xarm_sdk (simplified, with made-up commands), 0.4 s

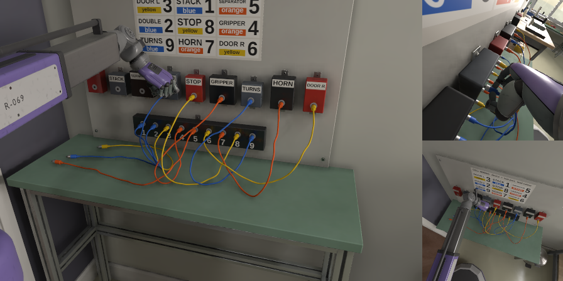R 817 193 1013, 24 16 -96, 29 -95 -9, 0, tips 17 37 104, 19 58 103, 7 32 70, -8 29 64, -17 31 56. Base. Camera -23 -525 1367, 76 49 -42, 53 -85 -1
arm.set_servo_cartesian([817.3, 192.7, 1012.5, -174.9, -16.2, 15.2])
arm.set_gripper_position(0)
arm.move_thumb(16.5, 36.6, 103.7)
arm.move_index(19.0, 57.9, 102.8)
arm.move_middle(7.2, 32.3, 70.2)
arm.move_ring(-7.9, 28.9, 64.3)
arm.move_little(-16.7, 31.2, 56.1)
base.move(0.0, 0.0, 0.0)

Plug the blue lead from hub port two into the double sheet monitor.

arm.set_servo_cartesian([825.6, 196.7, 1012.1, -174.9, -16.1, 15.5])
arm.move_thumb(20.2, 53.9, 92.0)
arm.move_index(23.0, 41.0, 90.6)
arm.move_middle(7.2, 32.3, 70.4)
arm.move_ring(-8.1, 29.1, 63.2)
arm.move_little(-16.6, 31.1, 56.7)
base.move(0.1, 0.1, 0.0)
